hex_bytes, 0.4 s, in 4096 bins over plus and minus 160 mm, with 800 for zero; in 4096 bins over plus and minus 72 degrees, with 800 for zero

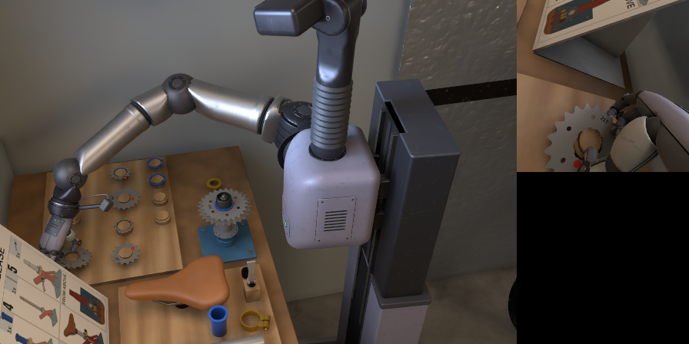R -426 1015 874, 3 100 7, -46 7 -89, 26, tips 13 13 91, 13 66 91, 6 37 62, -8 34 56. Base. Camera 1044, 0 65 76, 100 1 0

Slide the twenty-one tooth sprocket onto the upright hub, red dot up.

7F98197EA79B7F9801AEA800800800800800800800800800800800800800800800
